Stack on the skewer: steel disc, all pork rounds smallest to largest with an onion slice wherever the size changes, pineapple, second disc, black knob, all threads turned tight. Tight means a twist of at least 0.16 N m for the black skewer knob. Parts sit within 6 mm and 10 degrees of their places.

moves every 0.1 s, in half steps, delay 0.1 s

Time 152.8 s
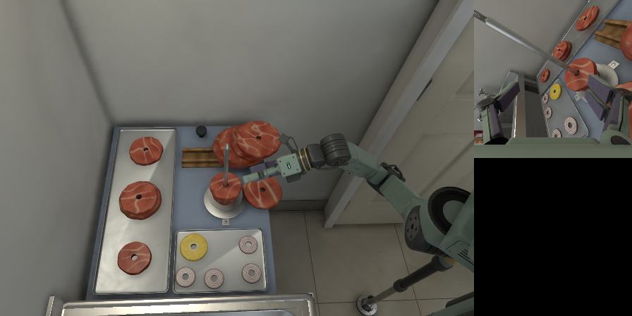C558 R511728376410542488527575561112e628765403

R436518420532490494500e409448529
R431524425531490498500
R427530434533488500500
R419538445533486500500
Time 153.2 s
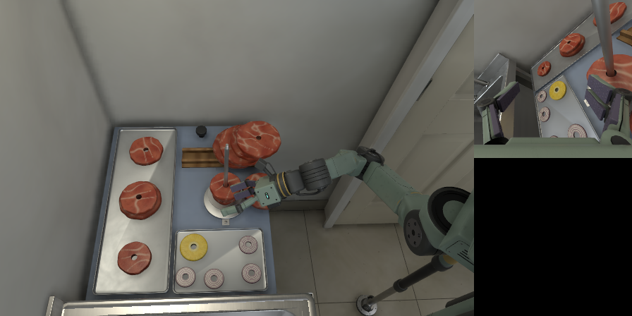C558 R495732357413549492523554581112e603753409

R413542456530484502500
R411542466530482502500
R410542470530482502500e439470490
R413536474528480502500
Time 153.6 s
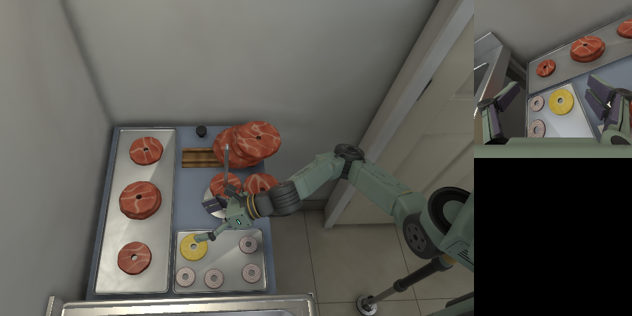C558 R475741347414551493512532594112e587746406

R415534475529480500500
R418534473529480498500
R418534473531478498500
R420534474529480498500
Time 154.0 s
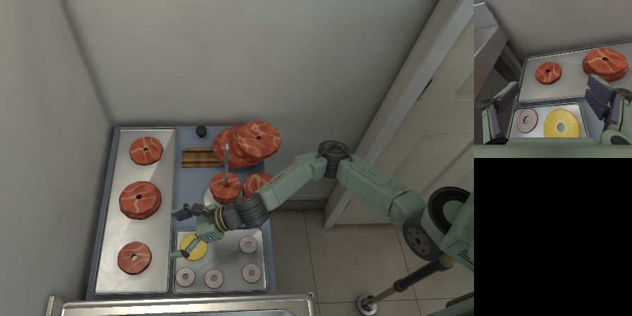C558 R459748341416553492498513599112e576740403

R422538474527480497500
R431540480521484498500e449472467
R445538487513490498500
R465530493506496499500
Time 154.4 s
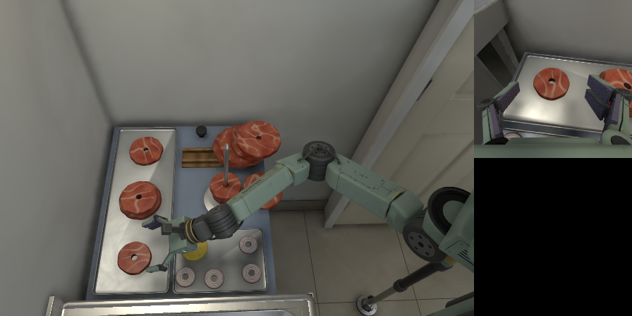C558 R441756335418557491483492598112e561732395

R482522498504498499500
R493512503
hold
R500502502
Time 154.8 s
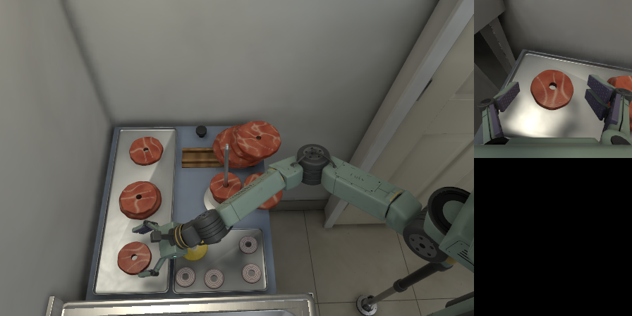C558 R437760334419558491482490598112e560732393

hold
hold
hold
R494508501
R486518499
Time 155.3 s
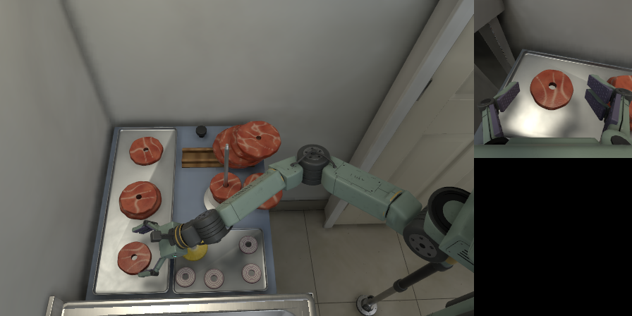C558 R437761335419557491482490598112e560733393

R480528496
R476532495
R480528496
R486522499
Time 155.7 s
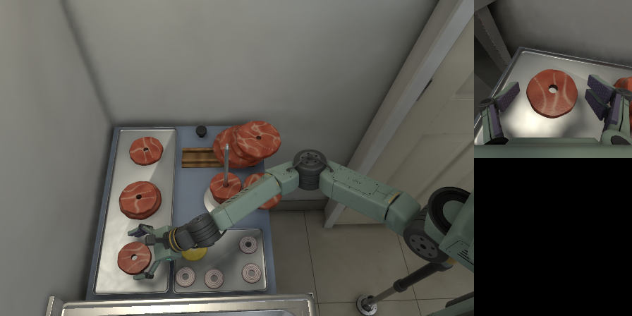C558 R432767334419558491482490598112e557735389

R492512498
hold
hold
R500500500500500500476
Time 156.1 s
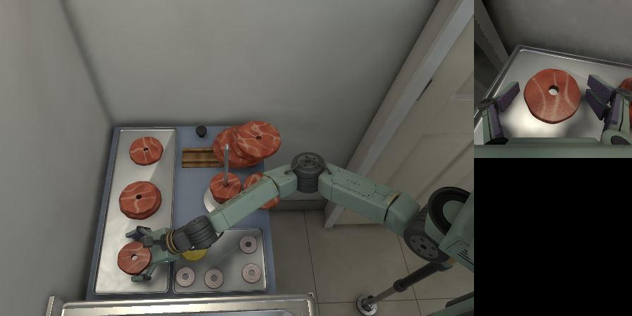C558 R431769334419558491482490598112e557736388

hold
hold
hold
hold
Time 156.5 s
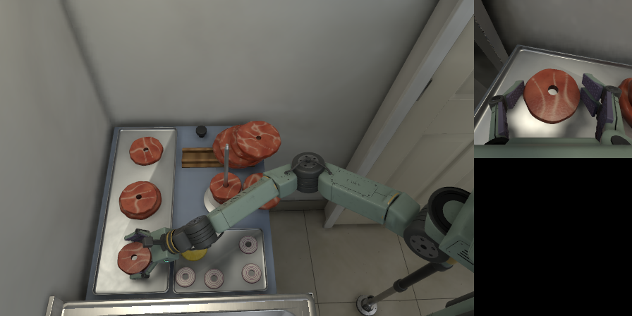C558 R431769334419557491482490598097e557736388

R500500500
hold
hold
hold
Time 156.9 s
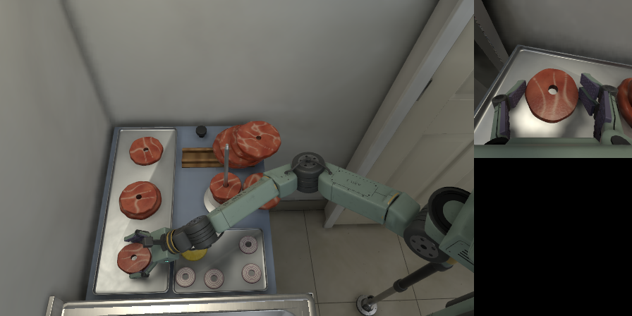C558 R431769334419558491482490598092e557736388

R500500500498500500495
hold
hold
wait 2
R500486500
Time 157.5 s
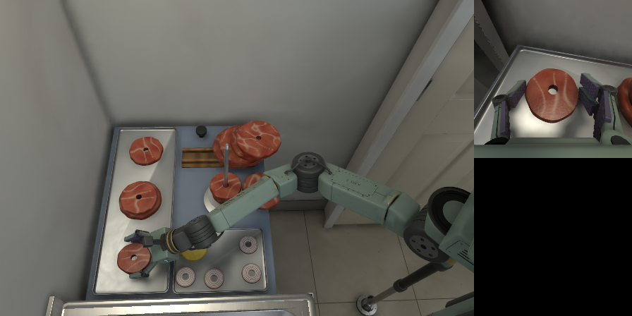C558 R431769334419558490482491598092e557736388

R502470502
R509444506502502500500
R520422512502504500500
R536414522502508500500
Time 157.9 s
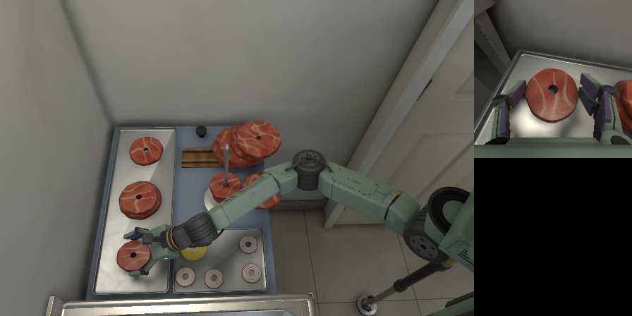C558 R432760335419557492483490598092e557731391

R551416529502510498500e525456540
R558420534502510498500
R562420537503510496500
R560422538503510496500
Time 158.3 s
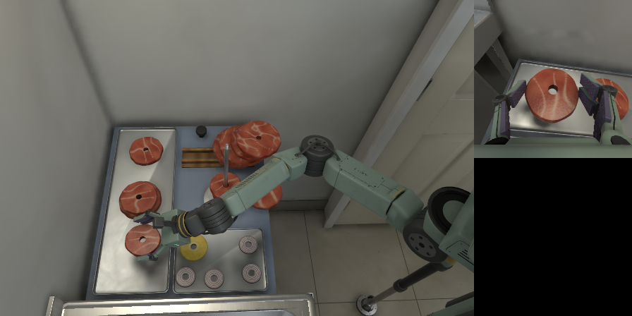C558 R444742341419558498490488599092e563722399

R556422538503508495500
R554416537501506494500
R550416535499502494500
R550414536
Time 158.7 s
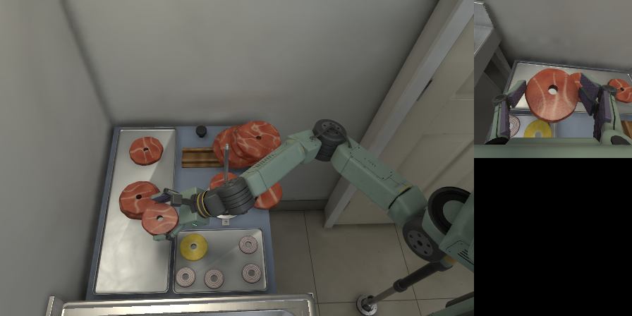C558 R456724349421561503495488599092e570712406

R551414539499498496500
R553416539
R555420542500496498500
R555424544500494500500
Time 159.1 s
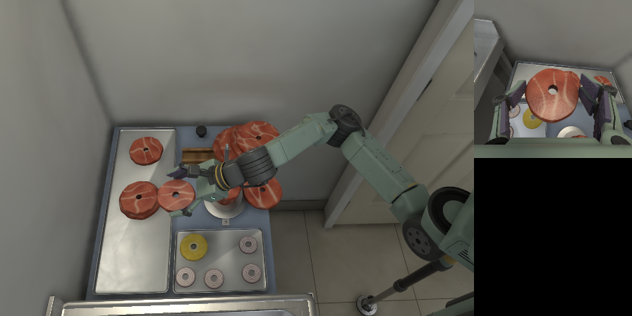C558 R468706357422563502493488599092e579704411

R558426548498494500500
R559428553498494502500
R558432555500492502500
R558442557499490504500
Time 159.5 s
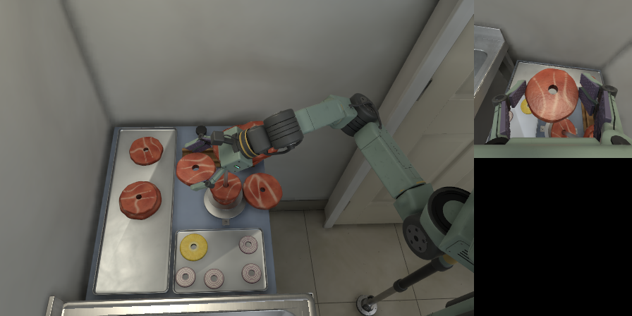C558 R481690368422562498488489599092e591700417

R557456560497492505500
R552492557495492507500
R540526545497494505500
R527530530497498504500
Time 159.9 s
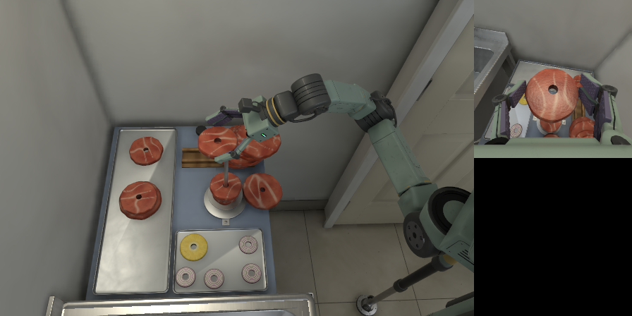C558 R492684379420559492483490598092e601704420

R519520516
R509508506
hold
R500500500
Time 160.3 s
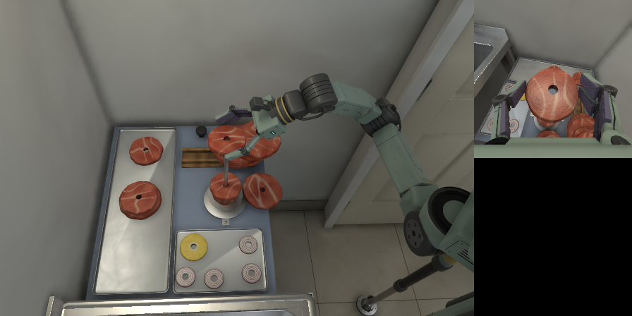C558 R496689383419558490482491598092e608711421

hold
hold
R502510500
R502522502
R502532502e504530499
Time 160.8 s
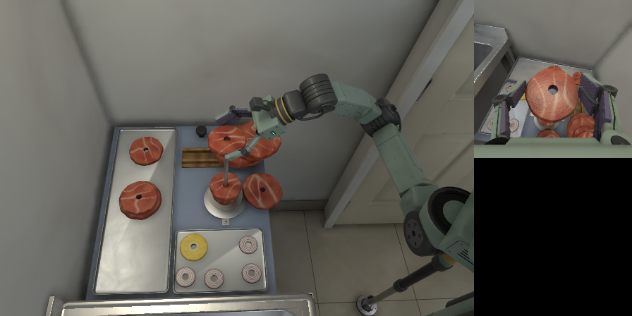C558 R496690384419558491482491598092e608713421

R500538500
R500546500
R502554500
R502570500
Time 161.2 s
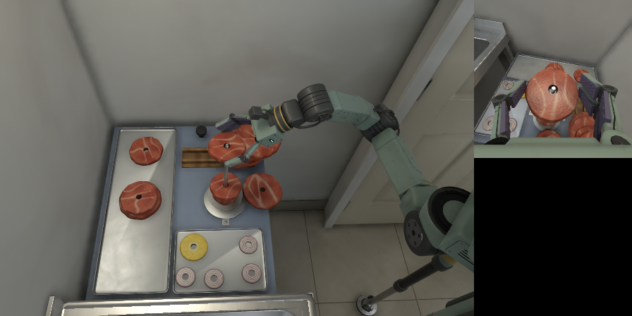C558 R496699384419558491482491598092e611721421

R500586500
R500594500
R500596498
R502598500
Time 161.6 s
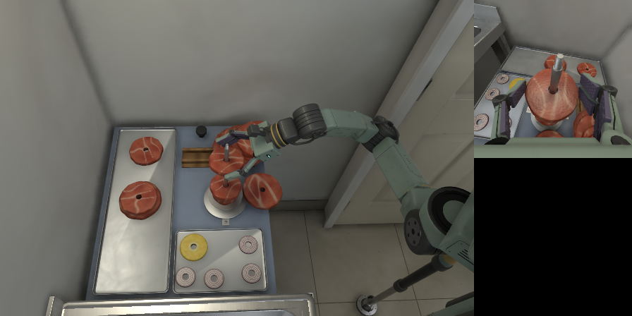C558 R496719384419558491482491598092e616736418

R502598500
R500586500
R500568500
R502548500
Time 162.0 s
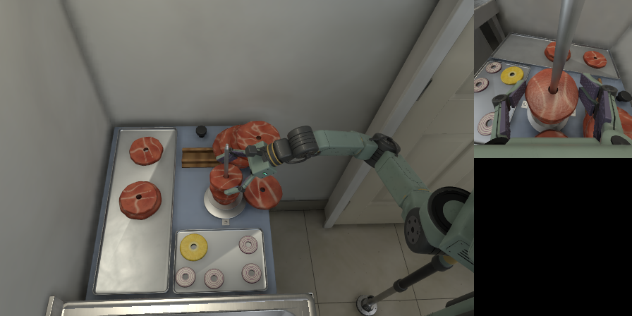C558 R496739384419557490482491598092e622749413

R502530500500500500513
R500512500
R500504500
hold
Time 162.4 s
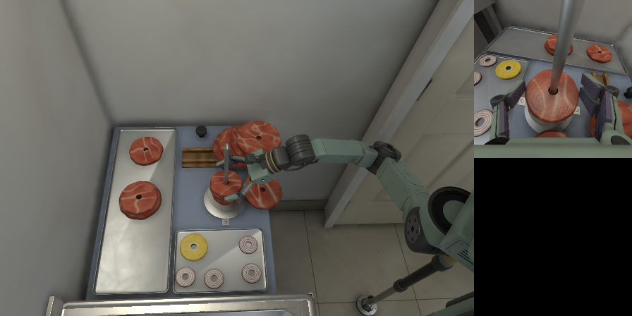C558 R496744384419557490482491598098e623752412

hold
hold
R512494500
R528490504
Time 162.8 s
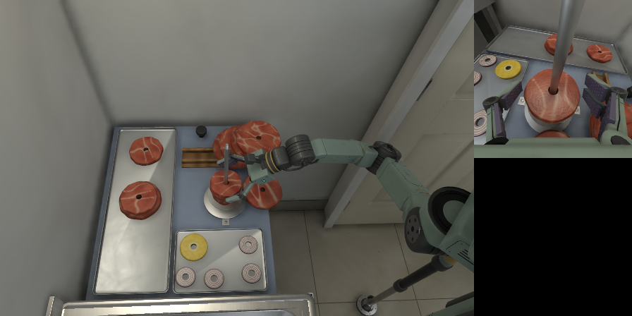C558 R497744384419558490482491598105e624752412

R554482507
R573474504500498500500
R573468484502490500500
R560468457504482501461
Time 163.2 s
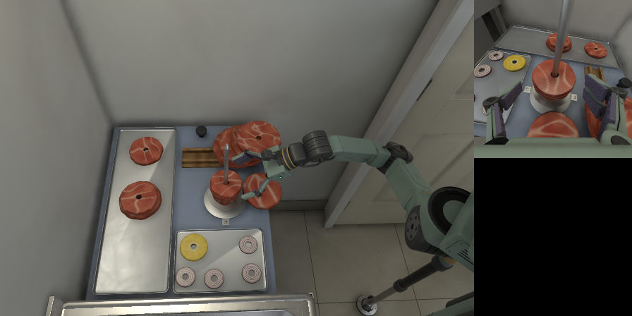C558 R511739383419557489479490597105e635751411

R525476427504472503500
R494482407504466503500
R471494400504464503500e434494511
R463506401502462502500
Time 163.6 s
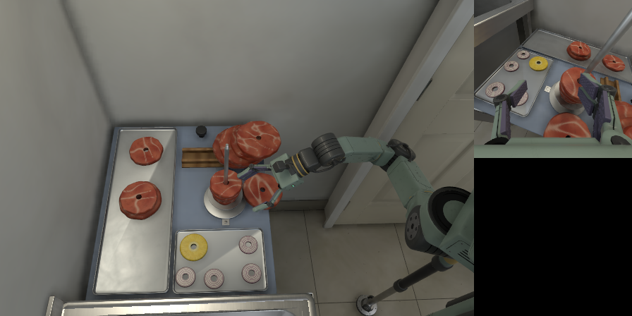C558 R512735365422556472458487590082e629749413

R459522408502464500500
R460538414502464500500
R462548417502464502500
R465552422502464502500
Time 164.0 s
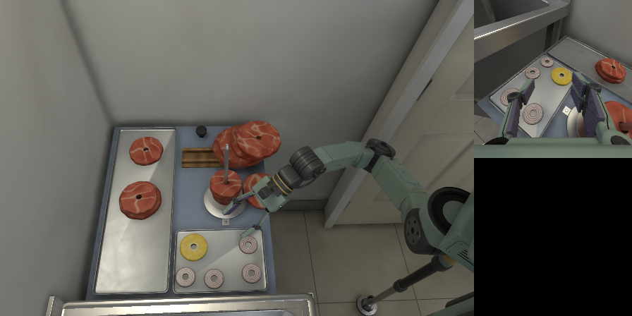C558 R504741348431557455438485577066e618750413

R470550427500466500500
R473546429500466500500
R477546440500474500500
R479548451500482500500
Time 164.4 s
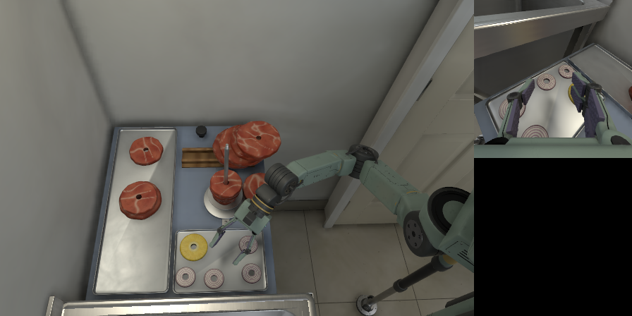C558 R497753330446557438419485556066e603754408

R486536469500492500500
R491524482
R495510493500500500500
hold
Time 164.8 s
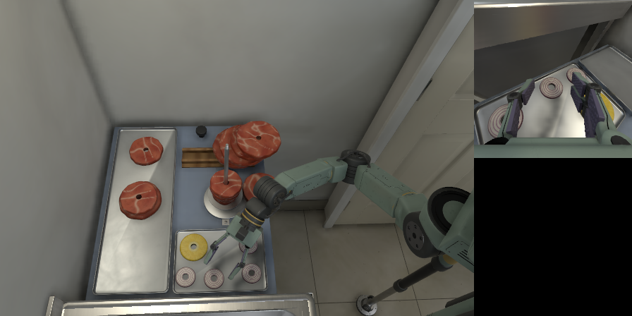C558 R494759325449557436417485553066e600756406

R500500500
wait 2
R497510495
R492520490
R489528485
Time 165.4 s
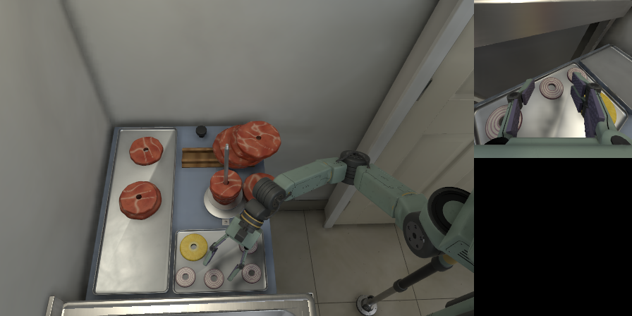C558 R494760325449557436417485553066e600756406

R487534483
R489530485
R490522488
R495512493
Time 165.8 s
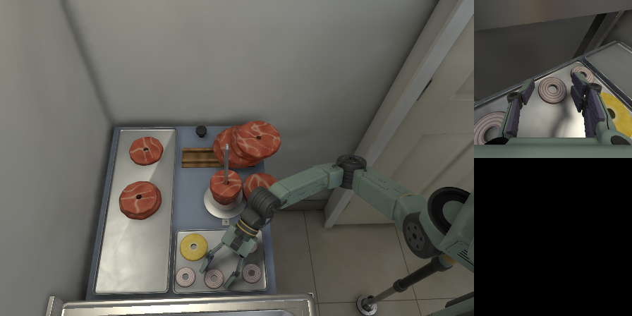C558 R491767321449557436417485553066e597759403

hold
hold
R500498500500500500484
hold
R500500500
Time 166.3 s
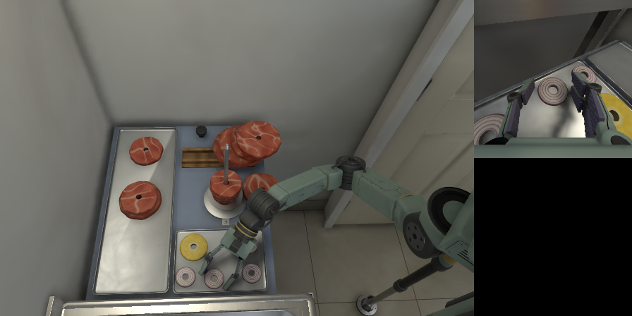C558 R491768321449557436417485553064e597759403

hold
hold
hold
hold
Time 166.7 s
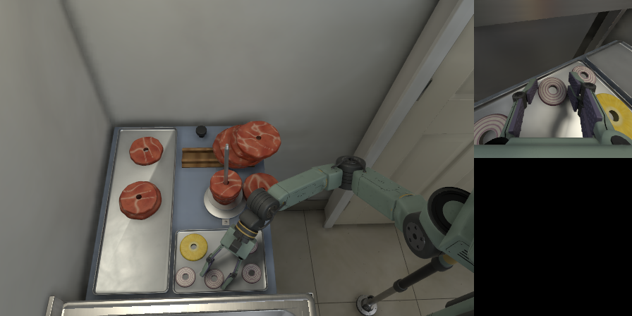C558 R491768321449557436417485553054e597759403

hold
R500488500500500500496e496500497
R500472502
R500446508500502500500
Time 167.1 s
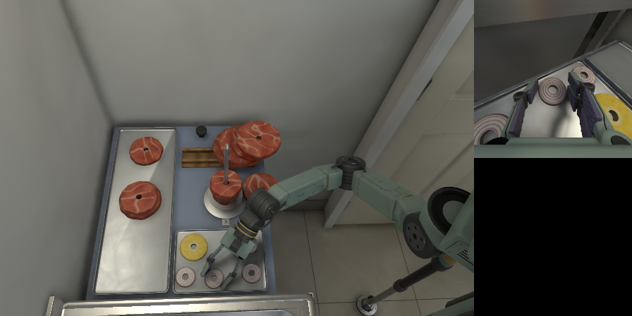C558 R491767321449557436417485553053e597759403

R503424517500506500500
R504412533502512500500
R503412547502514500500
R503412556500516500500
